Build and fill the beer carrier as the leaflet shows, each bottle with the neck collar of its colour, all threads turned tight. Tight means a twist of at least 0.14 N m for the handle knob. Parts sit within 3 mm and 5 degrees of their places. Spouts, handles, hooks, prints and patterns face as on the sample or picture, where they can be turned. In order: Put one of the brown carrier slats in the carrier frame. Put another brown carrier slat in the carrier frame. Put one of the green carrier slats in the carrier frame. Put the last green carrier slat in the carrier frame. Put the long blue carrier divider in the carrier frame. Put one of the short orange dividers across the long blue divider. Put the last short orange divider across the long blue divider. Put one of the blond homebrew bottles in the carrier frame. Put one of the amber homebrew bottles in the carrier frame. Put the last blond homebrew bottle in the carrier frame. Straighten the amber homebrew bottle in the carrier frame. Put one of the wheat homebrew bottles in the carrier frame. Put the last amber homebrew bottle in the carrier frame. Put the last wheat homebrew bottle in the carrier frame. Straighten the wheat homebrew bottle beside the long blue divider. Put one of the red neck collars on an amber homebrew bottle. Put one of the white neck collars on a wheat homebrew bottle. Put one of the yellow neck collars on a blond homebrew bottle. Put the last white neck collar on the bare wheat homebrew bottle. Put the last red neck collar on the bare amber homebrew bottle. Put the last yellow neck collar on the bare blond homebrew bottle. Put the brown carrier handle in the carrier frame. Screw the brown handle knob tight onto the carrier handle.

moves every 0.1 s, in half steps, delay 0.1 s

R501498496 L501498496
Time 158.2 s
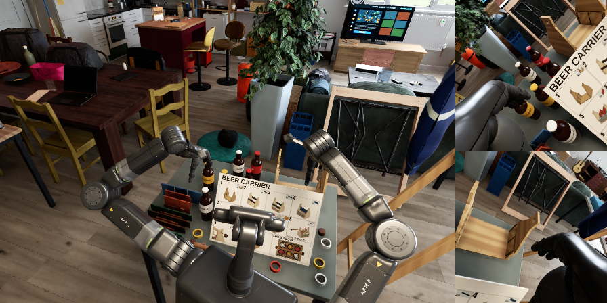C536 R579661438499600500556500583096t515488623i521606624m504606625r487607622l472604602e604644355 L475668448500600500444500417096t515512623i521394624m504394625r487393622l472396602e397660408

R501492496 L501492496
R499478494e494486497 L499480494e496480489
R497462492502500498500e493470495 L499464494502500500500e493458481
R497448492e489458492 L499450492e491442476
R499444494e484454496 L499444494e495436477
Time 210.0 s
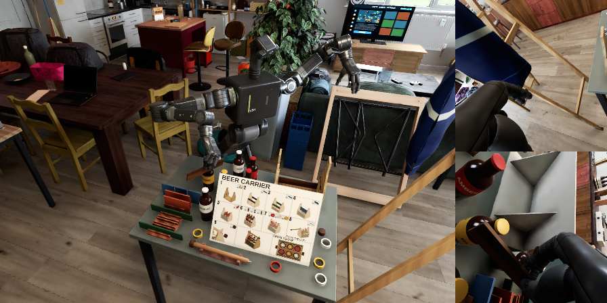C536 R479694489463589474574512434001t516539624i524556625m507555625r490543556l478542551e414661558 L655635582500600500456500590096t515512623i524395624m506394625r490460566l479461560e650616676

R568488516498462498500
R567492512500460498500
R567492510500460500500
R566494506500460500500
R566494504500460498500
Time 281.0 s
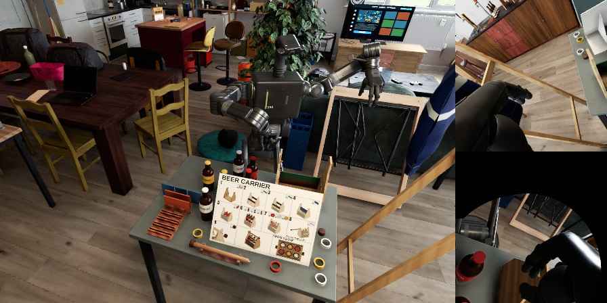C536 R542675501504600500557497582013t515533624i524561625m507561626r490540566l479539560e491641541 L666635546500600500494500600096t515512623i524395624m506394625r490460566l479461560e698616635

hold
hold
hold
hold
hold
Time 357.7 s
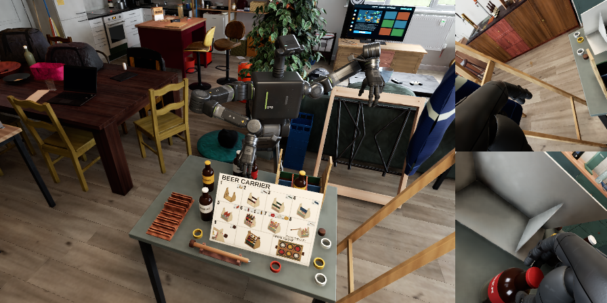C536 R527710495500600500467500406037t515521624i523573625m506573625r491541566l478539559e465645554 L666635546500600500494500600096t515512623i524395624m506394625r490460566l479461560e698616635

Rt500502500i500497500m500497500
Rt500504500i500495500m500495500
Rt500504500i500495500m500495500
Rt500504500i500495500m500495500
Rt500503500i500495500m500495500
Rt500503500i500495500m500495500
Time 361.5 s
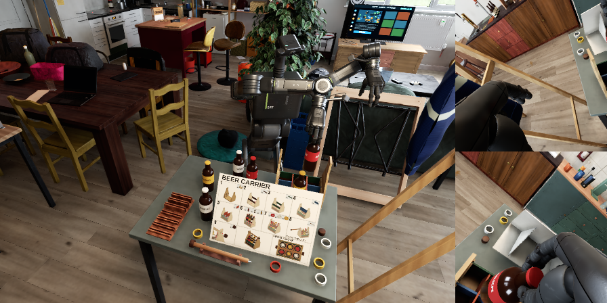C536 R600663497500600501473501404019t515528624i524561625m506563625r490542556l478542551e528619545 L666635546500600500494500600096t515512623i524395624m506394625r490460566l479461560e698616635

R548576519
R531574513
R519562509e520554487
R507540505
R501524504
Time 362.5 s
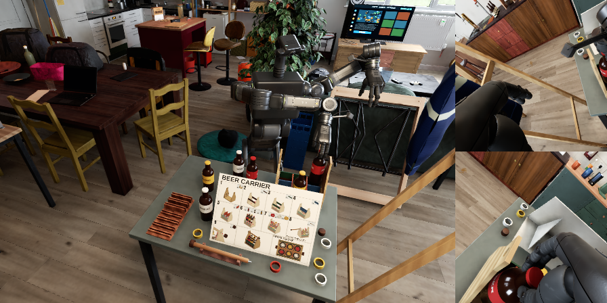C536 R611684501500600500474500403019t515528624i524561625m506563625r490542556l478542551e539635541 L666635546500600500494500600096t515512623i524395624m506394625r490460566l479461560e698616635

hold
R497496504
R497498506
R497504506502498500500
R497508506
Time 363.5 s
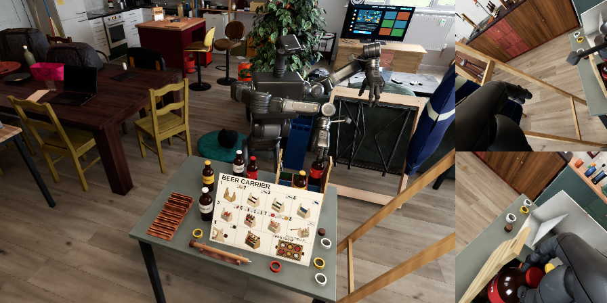C536 R611692502500600501475501403019t515528624i524561625m506563625r490542556l478542551e538639540 L666635546500600500494500600096t515512623i524395624m506394625r490460566l479461560e698616635

R498560502e503560492
R498548502e507552495
R497534504
R498516502
hold
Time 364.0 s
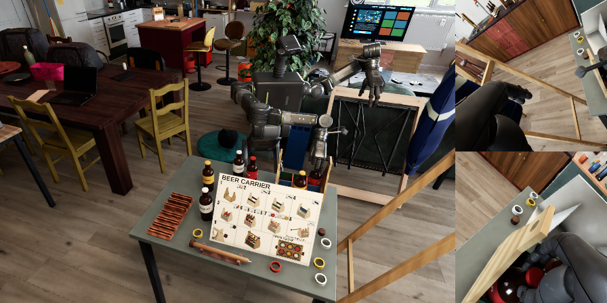C536 R611706502500600501475501403019t516528624i524562625m506563625r490543556l478542551e538653538 L666635546500600500494500600096t515512623i524395624m506394625r490460566l479461560e698616635

hold
hold
hold
hold
R497492504
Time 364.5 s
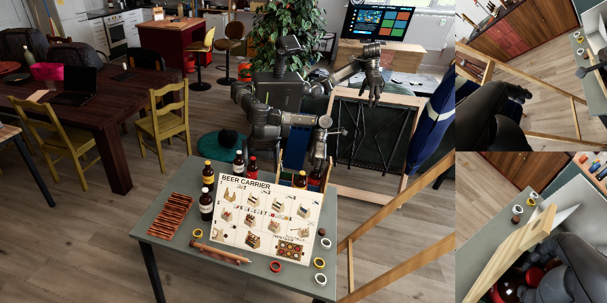C536 R611707502500600501475501403019t516528624i524562625m506563625r490543556l478542551e538653538 L666635546500600500494500600096t515512623i524395624m506394625r490460566l479461560e698616635

hold
hold
hold
R498504500t500509498i499496499m500495498
R498508498t500499500i500499500m500499500
Ri500501500m500501500
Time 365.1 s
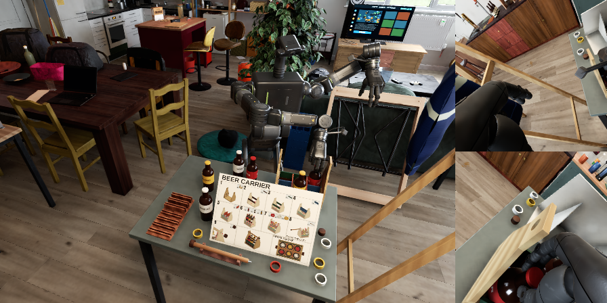C536 R611707502500600501475501403019t516528624i524562625m506563626r490543556l478542551e538653538 L666635546500600500494500600096t515512623i524395624m506394625r490460566l479461560e698616635

Rt500499500i500502500m500502500
Rt500499500i500503500m500503500
Rt500498500i500503500m500503500
Rt500493500i500509500m500508500r500498504l501499503
Rr500499504
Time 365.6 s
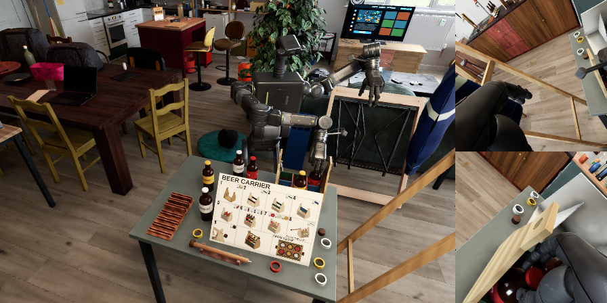C536 R611707502500600501475501403026t516525625i524565625m506566626r490543556l478542551e538654538 L666635546500600500494500600096t515512623i524395624m506394625r490460566l479461560e698616635

Rt500496500r500498507l501498506
R498494502t499500500l500499504
R497472504r500500504l500500503
R493448505r500500502l500500502
R477428503500492500500t500501500r500500502
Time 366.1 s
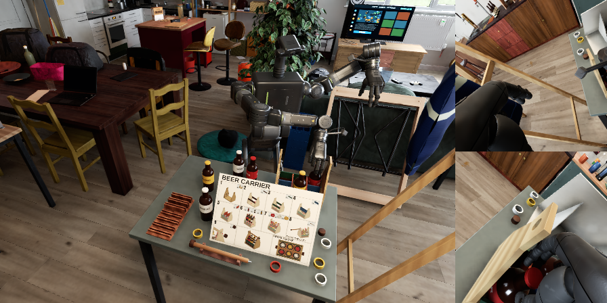C536 R611707502500600501475501403038t515520625i524573625m506573626r490541563l478540556e538653538 L666635546500600500494500600096t515512623i524395624m506394625r490460566l479461560e698616635

R453420501500482500500r500500502
R427428503500476500500r500500502l501500501e411456489
R406440504500472500500e388466492
R396450505500472500500r500499501e377478500
R392454504500472500500l500499501e378486508
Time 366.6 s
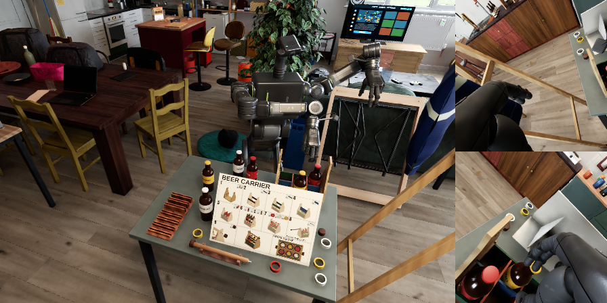C536 R597688503500600500490500400037t515521625i524573625m506573626r490541566l479540559e520644536 L666635546500600500494500600096t515512623i524395624m506394625r490460566l479461560e698616635

R392462504502472500500e376492518
R392464504502472500500e381496527
R390472506500472500500e379502537
R388484506500472500500
R386498506502472500500
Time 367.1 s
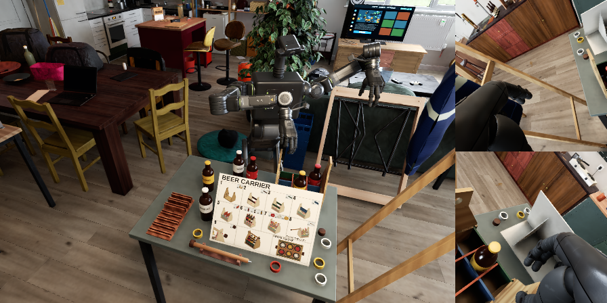C536 R572679504500600500514500401037t515521625i524573625m506573626r490540566l478539560e487642542 L666635546500600500494500600096t515512623i524395624m506394625r490460566l479461560e698616635

R384508505502472500500
R386516506500474500500
R388522506500474500500e404530579
R388524508500474500500e415522585
R388526506500474500500
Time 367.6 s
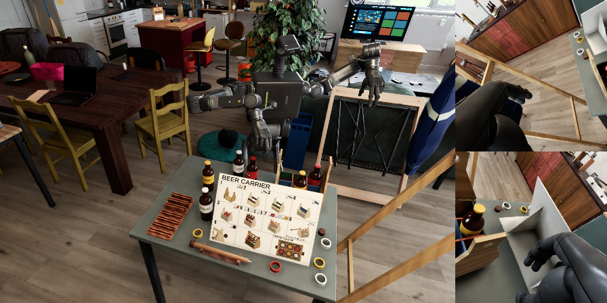C536 R539681506500600500540500408037t515521625i524573625m506573626r490540566l478539560e459649559 L666635546500600500494500600096t515512623i524395624m506394625r490460566l479461560e698616635

R390526506500474500500
R390526506502472500500
R390524504500472500500
R388524504500472500500
R388524506500472502500
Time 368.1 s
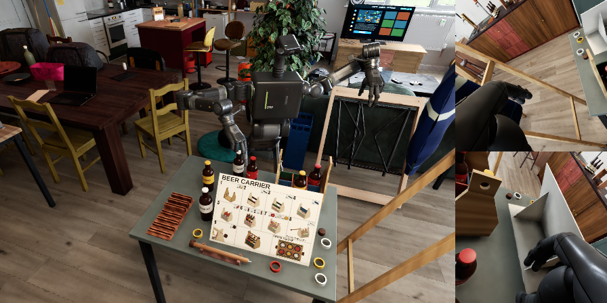C536 R510688508501600500561500421037t515521625i524573625m506573626r490540566l478539560e443655581 L666635546500600500494500600096t515512623i524395624m506394625r490460566l479461560e698616635

R390524506500472502500
R396526505500472502500
R403526502500472500500
R427524501500478500500
R455522502500484502500
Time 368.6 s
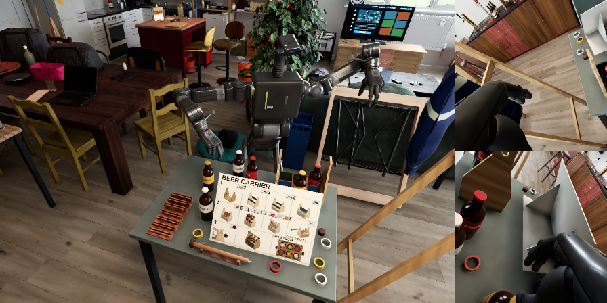C536 R482694509501600500579499438037t515521625i524573625m506573626r490540566l478539560e438657594 L666635546500600500494500600096t515512623i524395624m506394625r490460566l479461560e698616635

R482514499
R496504499
hold
R502498500500500500500
hold
R500502498
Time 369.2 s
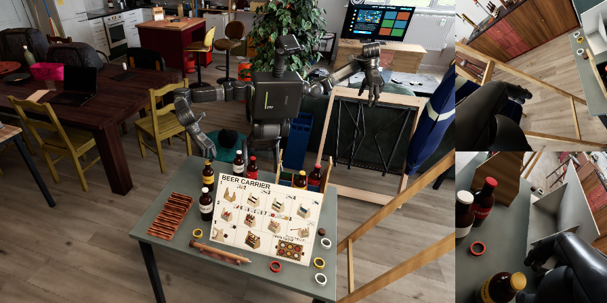C536 R476697510500600500583500444037t515521625i524573625m506573626r490540566l478539560e437658595 L666635546500600500494500600096t515512623i524395624m506394625r490460566l479461560e698616635

R500516498
R503530496
R503540496
R502544498
R502538498
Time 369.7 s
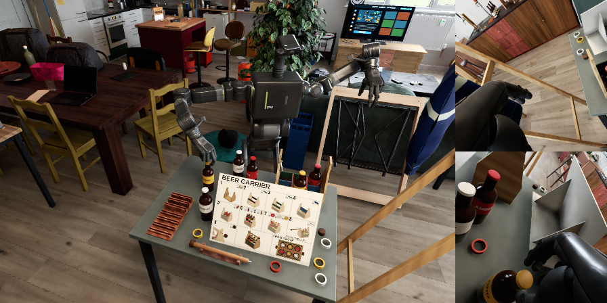C536 R476704509500600500583500444037t515521625i524573625m506573626r490540566l478539560e437659595 L666635546500600500494500600096t515512623i524395624m506394625r490460566l479461560e698616635

R502530500
hold
R500504500
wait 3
R502500498
R505500497
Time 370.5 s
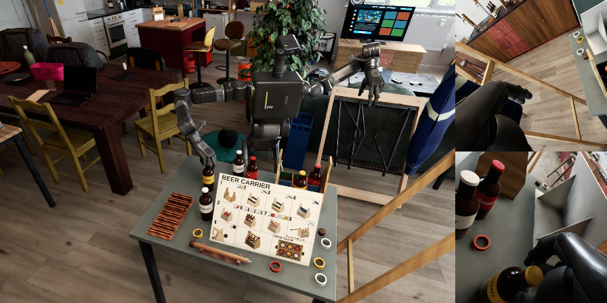C536 R476709509500600500583500444037t515521625i524573625m506573626r490540566l478539560e437660595 L666635546500600500494500600096t515512623i524395624m506394625r490460566l479461560e698616635

R505500497
hold
hold
Rt500505500i500495500m500495500
Rt500506500m500494500
Ri500495500
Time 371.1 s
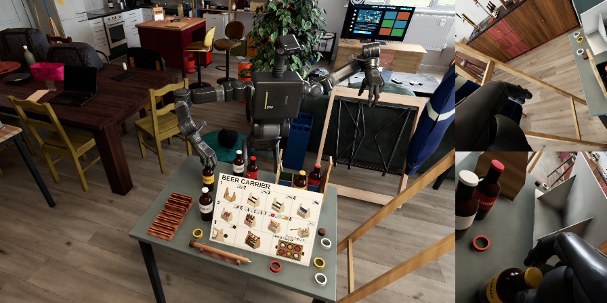C536 R477710509500600500583500444035t515522625i524572625m506572626r490540566l478539560e438660595 L666635546500600500494500600096t515512623i524395624m506394625r490460566l479461560e698616635

Rt500505500i500495500m500494500
Rt500500499i500495500m500494500
Rt500499500i500494500m500494500
Ri500494500m500494500
Ri500494500m500497500
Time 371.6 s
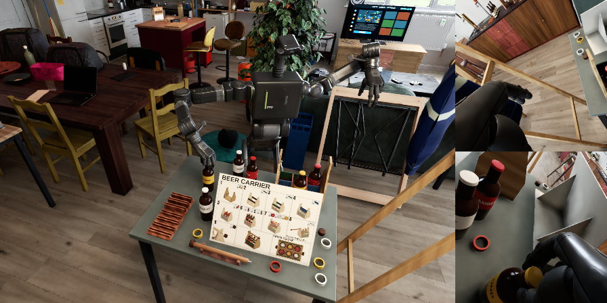C536 R477710509500600500583500444023t515525624i524563626m506563626r490540566l478539560e438660595 L665635546500600500494500600096t515512623i524395624m506394625r490460566l479461560e698616635

Rt500506499i500497499m500497499
Rt501514497i499496498m500495497r500500497l501501498
Rt502521494i498493497m499492496
Ri498492497r500500497l501501497
Rt502519495i498489497m499490496r500500497l501500498
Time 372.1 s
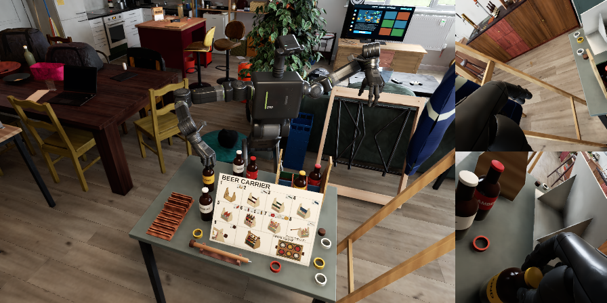C536 R477710509500600500583500444019t515527624i524561625m506561626r490540564l479540558e438660595 L666635546500600500494500600096t515512623i524395624m506394625r490460566l479461560e698616635

Rr500500497l501500498
R500496498r500500497l500500498
R500490498r500500497l500500498
R503480496
R513462494t501520494r500501497l500501498
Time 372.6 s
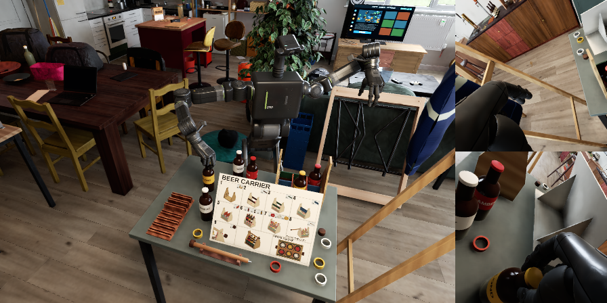C536 R477709509500600500583500444019t515527624i524561626m506560626r490540560l479540555e438660595 L666635546500600500494500600096t515512623i524395624m506394625r490460566l479461560e698616635

R530448490500498500500e505488480
R553438482
R572438474r500501498l500501498
R586448468
R592454465500498500500
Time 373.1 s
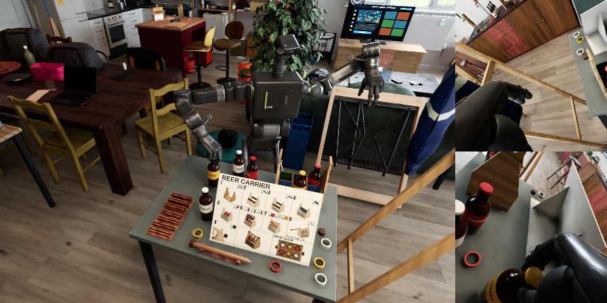C536 R487697505500600500583500445019t514527624i524561626m506560626r490541557l478541552e440658588 L665635546500600500494500600096t515512623i524395624m506394625r490460566l479461560e698616635

R598454464r500502499e534488432
R600456466e541482429
R598458466e544482432
R598458468500498500500e551482431
R596458468e554480435
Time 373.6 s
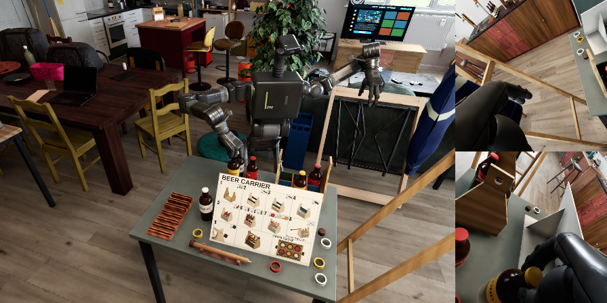C536 R512687496500600500584500445019t514527624i524561626m506560626r490543556l478542551e449655570 L666635546500600500494500600096t515512623i524395624m506394625r490460566l479461560e698616635

R596456468e562478434
R598456466498498500500e566476439
R598458466e571476442
R596462468e577474445
R597458470e580470451
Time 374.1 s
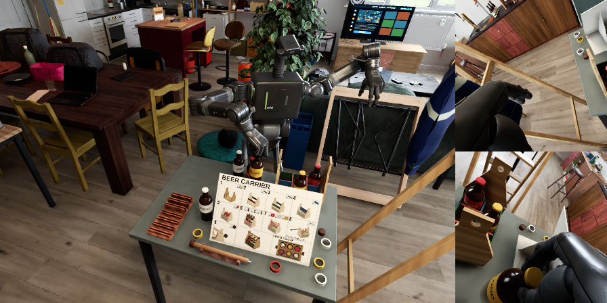C536 R535678487500600500585500447019t514527624i524561626m506560626r490543556l478542551e466650553 L666635546500600500494500600096t515512623i524395624m506394625r490460566l479461560e698616635

R600462476498498500500e581472459
R596464490e576472467
R593468512e562478477
R586474537500498500500e546478487
R574486563
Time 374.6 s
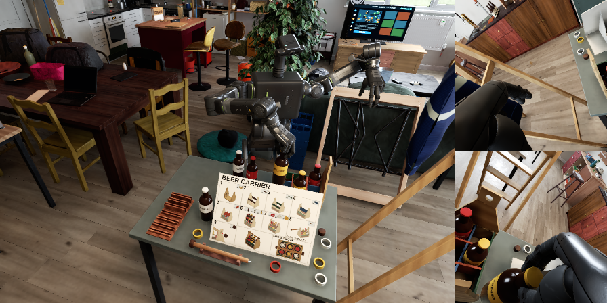C536 R564669482500600500585500448019t514527624i524561626m506560626r490543556l478542551e486642542 L666635546500600500494500600096t515512623i524395624m506394625r490460566l479461560e698616635

R563498580500498498500
R559504583498498498500
R560522575
R564538560500498500500
R563546540e532508489
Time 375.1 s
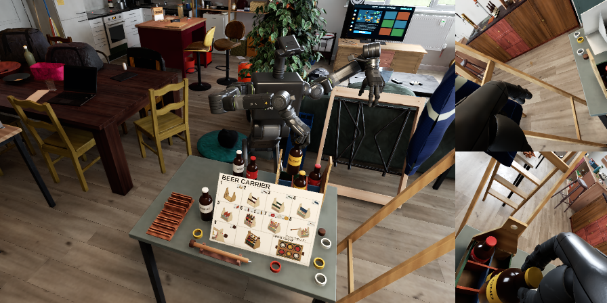C536 R582670500500600500586500449019t514527624i524561626m506560626r490543556l478542551e491640541 L666635546500600500494500600096t515512623i524395624m506394625r490460566l479461560e698616635

R551550522e532510489
R533544509
R514532504
R502518502
Rt503519495i498489496
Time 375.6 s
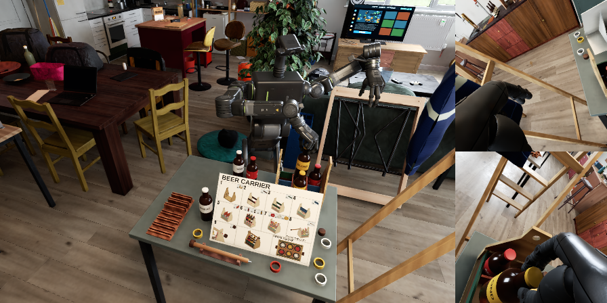C536 R594683505500600500586500450019t514527624i524561626m506560626r490543556l478542551e497644538 L666636546500600500494500600096t515512623i524395624m506394625r490460566l479461560e698616635

hold
hold
R500494502
hold
R498498502
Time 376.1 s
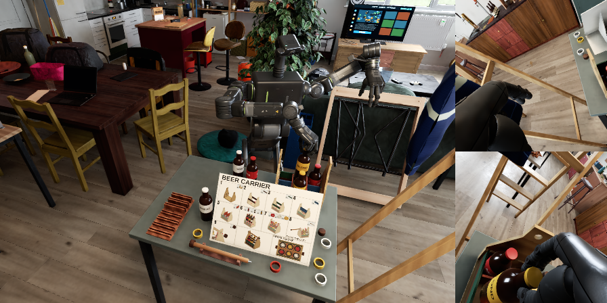C536 R594684505500600500587500450019t515527625i524561626m506560626r490543556l478542551e497645538 L666635546500600500494500600096t515512623i524395624m506394625r490460566l479461560e698616635

R498500502
R498506502
R500510502
R500518502
R500524502
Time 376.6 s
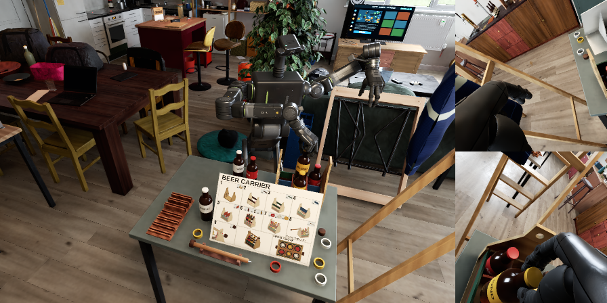C536 R594686505500600500587500450019t515527625i524560626m506560626r490543556l478542551e498646538 L666635546500600500494500600096t515512623i524395624m506394625r490460566l479461560e698616635

R498540502
R496552501
R496560501
R498558502e500528498
R498546502e502520498
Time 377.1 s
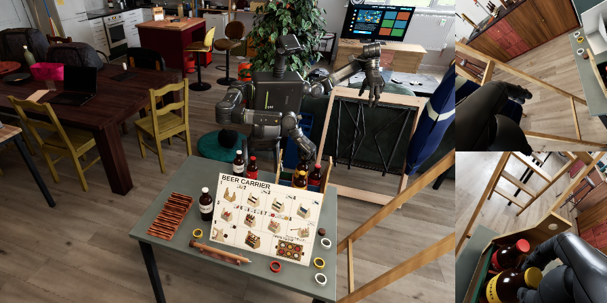C536 R594699505500600500586500450019t515527625i524560626m506560626r490543556l478542551e497652538 L666635546500600500494500600096t515512623i524395624m506394625r490460566l479461560e698616635

R498528502e498514500
R500508502e500506500
R497500504e500502500
Re500498500
hold
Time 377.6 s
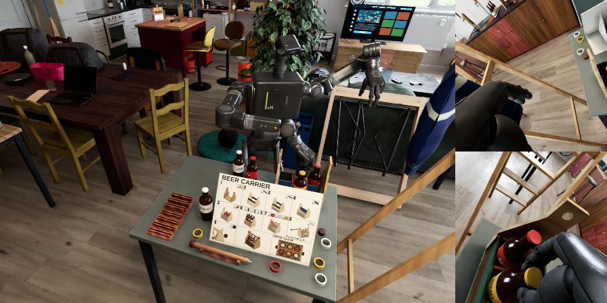C536 R595707505500600500587500450019t515527625i524560626m506560626r490543556l478542551e497656537 L666635546500600500494500600096t515512623i524395624m506394625r490460566l479461560e698616635

hold
hold
hold
R495494503
hold
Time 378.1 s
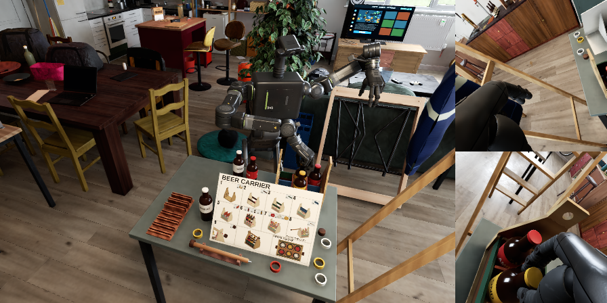C536 R594707506500600500587500450019t515527625i524560626m506560626r490543556l478542551e497656537 L666635546500600500494500600096t515512623i524395624m506394625r490460566l479461560e698616635

hold
hold
R500494500
hold
R500494500
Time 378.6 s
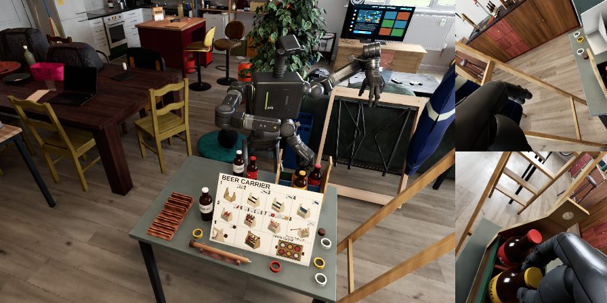C536 R594707506500600500586500450019t515527625i524560626m506560626r490543556l478542551e497656537 L666635546500600500494500600096t515512623i524395624m506394625r490460566l479461560e698616635

hold
Rt501520494m500491496
hold
R498500502t501515496i499492497m500493497
R498504502t501505499i500497499m500498499
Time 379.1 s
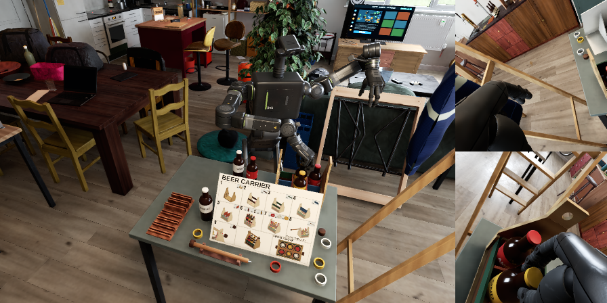C536 R594707505500600500587500450019t514527624i524560626m506560626r490543556l478542551e497656537 L666635546500600500494500600096t515512623i524395624m506394625r490460566l479461560e698616635

R498506502t501499500i500501500m500501500
Rt501499500i500502500
Rt500499500i499502500m500502500
Rt500498500i499503500m500503500
Rt500495500i500507500m500508500r500499501l500499501
Rt500492500i500510500m500511500r500499502
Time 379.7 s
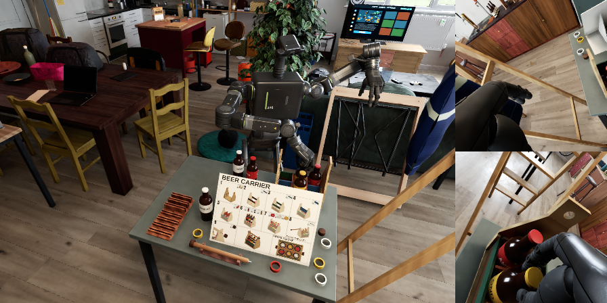C536 R594708505500600500586500450024t515524625i523563626m506563626r490543556l478542551e497657537 L666635546500600500494500600096t515512623i524395624m506394625r490460566l479461560e698616635

Rt500496500r500498506l501498505
Rt501500500r500499504l501499504
R498494502
R498472502r500498503l501499503
R498450500500500498500t500501500r500498503
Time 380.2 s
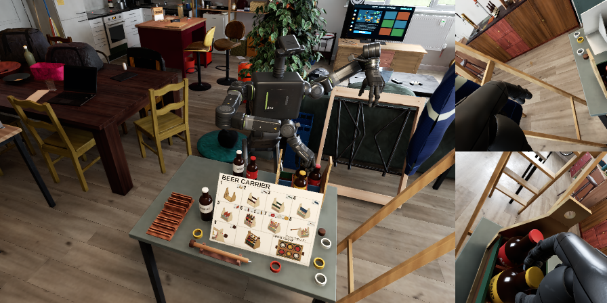C536 R594708506500600500587500450039t515519625i523573626m506573626r490541561l479540555e497657537 L666635546500600500494500600096t515512623i524395624m506394625r490460566l479461560e698616635

R502442498503510494500r500499503l500499503e504466501
R508450497505520493500r500500502e506468501
R515468496507528491500
R521486495510532487500r500501502l500501501
R523494493510536485500
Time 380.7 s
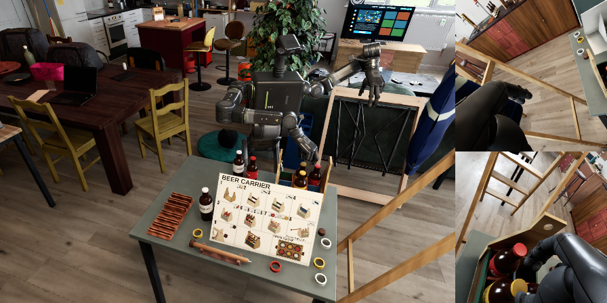C536 R597696505505600503580498440038t515520625i523573626m506573626r491539565l479538559e498650538 L666635546500600500494500600096t515512623i524395624m506394625r490460566l479461560e698616635

R523494493510536485500
R523496493510536487500
R523498493510536487500
R523500495510536487500
R523500493510536487500
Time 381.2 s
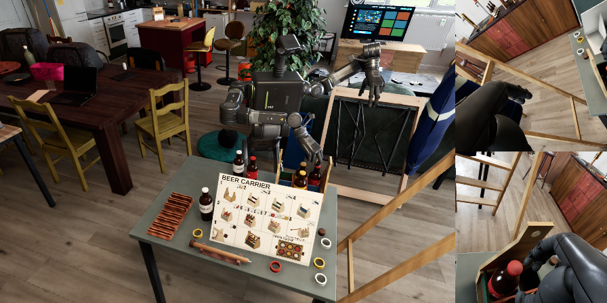C536 R604695503519598509555497417038t515520625i523573626m506573626r491540566l478539559e503652536 L666635546500600500494500600096t515512623i524395624m506394625r490460566l479461560e698616635

R521502495510534487500e527502496
R519506495508532487500
R512512498505524491500
R506512499505516495500
R502510500
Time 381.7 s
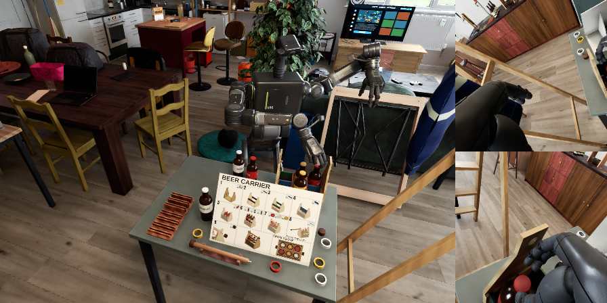C536 R610697502532594509529499404038t515520625i523573626m506573626r491540566l478539559e508654536 L666635546500600500494500600096t515512623i524395624m506394625r490460566l479461560e698616635

hold
hold
hold
R498508502
R498520502
R495530503
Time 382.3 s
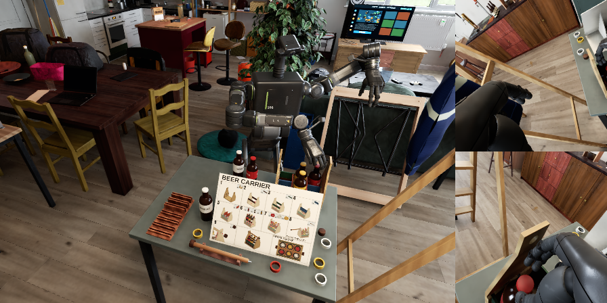C536 R611699502533594509526500403038t515520625i523573626m506573626r491540566l478539559e509655535 L666635546500600500494500600096t515512623i524395624m506394625r490460566l479461560e698616635

R496534501
R498530502
R498522502
hold
hold
